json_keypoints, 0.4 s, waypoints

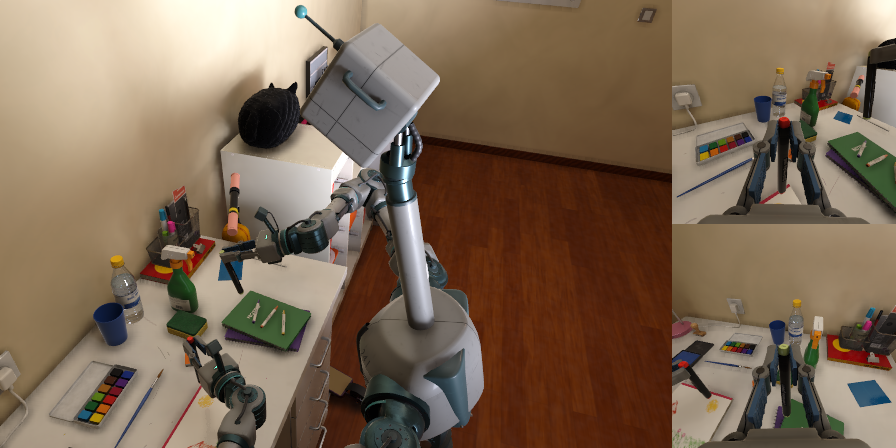R 551 -135 286, 92 25 -29, 26 -97 1, 14. L 535 86 197, 84 -54 -8, -54 -84 1, 14. Base. Camera 67 710 1053, 20 -79 -58, -96 -27 4
{"right": {"points": [440.0, -164.7, 320.6, 546.5, -118.6, 285.7, 555.5, -151.6, 286.0]}, "left": {"points": [434.0, 151.0, 206.4, 525.4, 72.1, 197.1, 543.9, 100.9, 196.8]}, "base": [0.0, 0.0, 0.000]}

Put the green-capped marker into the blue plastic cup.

{"right": {"points": [438.8, -171.0, 320.2, 546.0, -127.2, 285.6, 553.5, -155.0, 285.8]}, "left": {"points": [432.8, 145.2, 207.9, 526.0, 68.9, 198.3, 541.3, 93.0, 198.1]}, "base": [0.0, -1.0, 0.000]}
